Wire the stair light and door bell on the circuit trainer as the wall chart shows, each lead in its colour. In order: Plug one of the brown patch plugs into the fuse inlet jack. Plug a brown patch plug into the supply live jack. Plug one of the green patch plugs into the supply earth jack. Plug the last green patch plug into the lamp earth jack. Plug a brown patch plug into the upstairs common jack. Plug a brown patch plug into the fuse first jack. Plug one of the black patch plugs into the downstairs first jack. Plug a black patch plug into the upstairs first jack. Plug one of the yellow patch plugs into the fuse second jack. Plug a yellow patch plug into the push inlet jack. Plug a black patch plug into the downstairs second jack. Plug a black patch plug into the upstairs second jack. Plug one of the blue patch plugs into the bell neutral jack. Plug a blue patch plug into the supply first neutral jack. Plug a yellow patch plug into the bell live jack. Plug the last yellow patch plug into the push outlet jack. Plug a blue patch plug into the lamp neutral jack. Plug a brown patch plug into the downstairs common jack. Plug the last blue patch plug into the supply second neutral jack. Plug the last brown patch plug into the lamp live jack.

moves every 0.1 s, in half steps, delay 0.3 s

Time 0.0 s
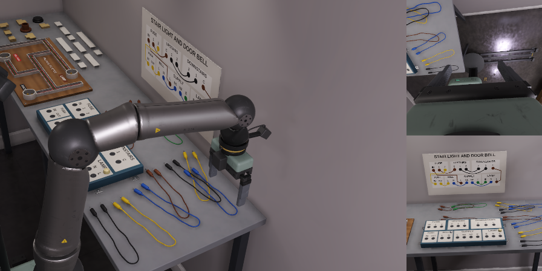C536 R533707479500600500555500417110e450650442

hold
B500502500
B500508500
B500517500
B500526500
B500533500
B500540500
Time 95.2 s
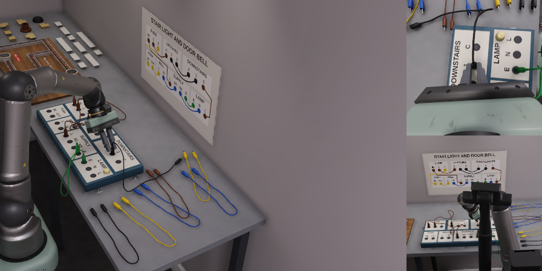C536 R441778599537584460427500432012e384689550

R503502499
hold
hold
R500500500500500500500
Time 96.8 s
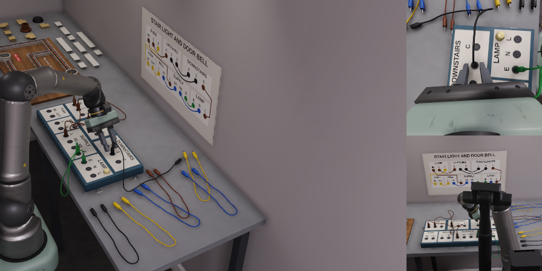C536 R440776601536585461426500432026e384689550

R518454499520522515500
R526462494525526517500
R532470490527526518500
R538476488528526516500
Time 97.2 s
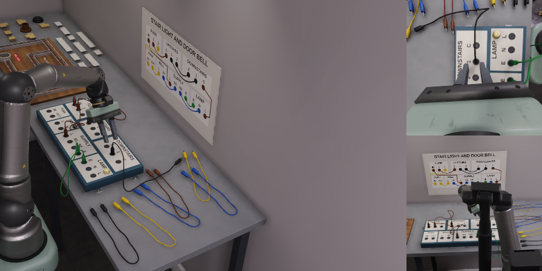C536 R443767602522592468418500443026e385688546

R541480489529526514500
R544482488530528512500
R547486487531528513500
R548490488534528512500
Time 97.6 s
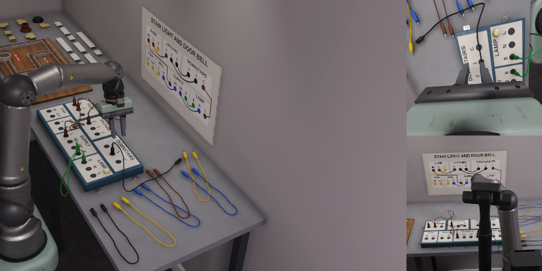C536 R451761599506599487408500461026e388687541

R550492489536530508500
R551494487536530507500
R553498487537530505500
R557500487538532503500
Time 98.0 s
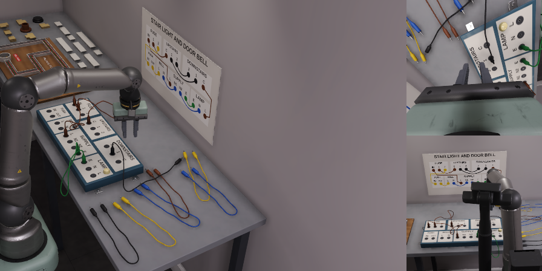C536 R462759596498599513401500483026e390687538

R562500487541534500500
R564504488545536497500
R566508487546538493500
R566516487548540490500
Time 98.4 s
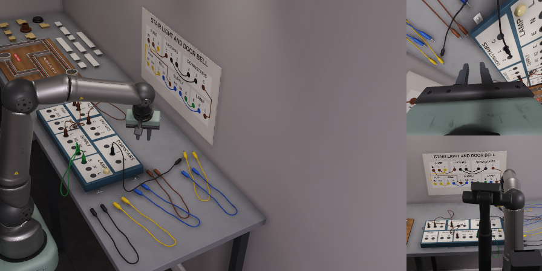C536 R473759594502592538400500505026e392686535

R562528487547542485500
R550538489544540482500
R534544492538534481500
R518540494528526486500
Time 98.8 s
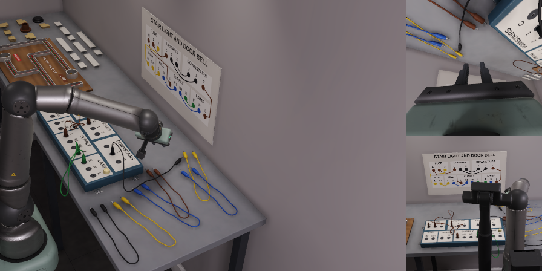C536 R488763591524573565406500535026e393686532

R506526496515516491500
R501512498507508494500
hold
hold
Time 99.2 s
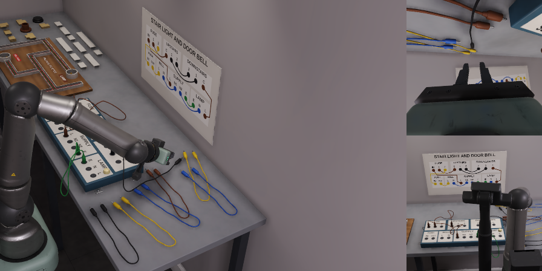C536 R493771589545554571415500553026e394686532

hold
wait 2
R500500504
hold
R499500502
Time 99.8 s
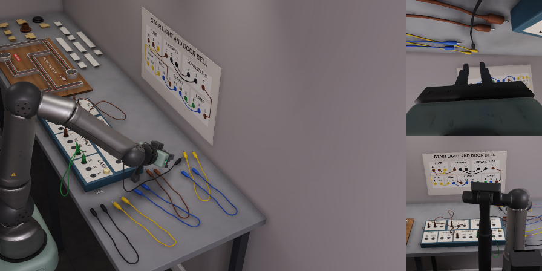C536 R493771589546553571416500554026e394686532

hold
hold
R504508506
R511516515
R521530528
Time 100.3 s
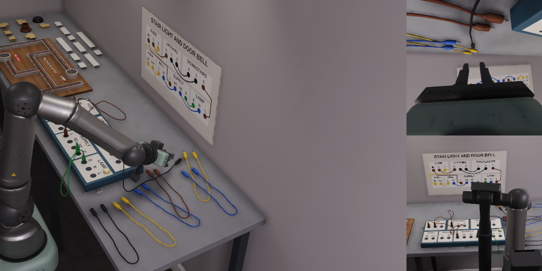C536 R493771590546553571416500554026e394686533

R526540537
R531546545
R529548545502498501500
R522546531e538526549
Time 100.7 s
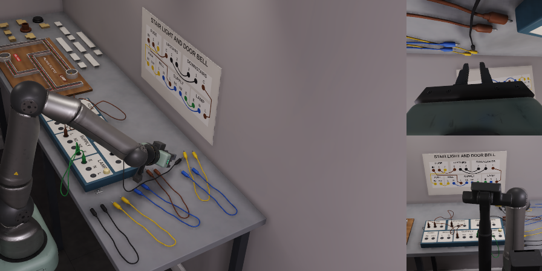C536 R497777595545553571416500554026e401689540

R513538516
R503522508
R502512501
hold
